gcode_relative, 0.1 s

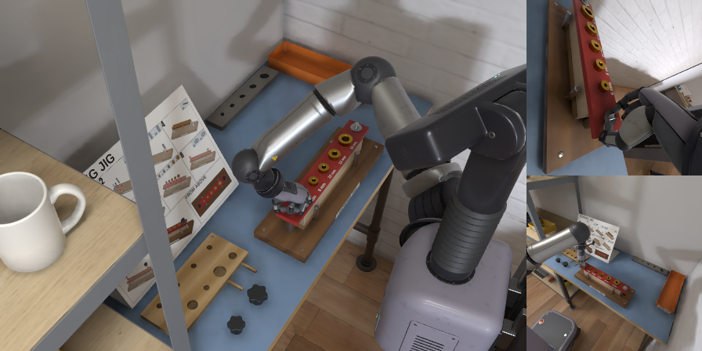R 376 -248 94, 0 0 -100, -87 -50 0, 11, tips 14 22 91, 15 54 92, 5 38 54, -8 36 48. Base. Camera 124 531 1113, 26 -62 -74, -92 -39 0

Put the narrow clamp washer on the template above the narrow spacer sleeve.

G91 G1 X0.0 Y0.0 Z0.0 A0.0 B0.0 C0.0 S0.0
M100 (index) -0.4 1.7 0.7
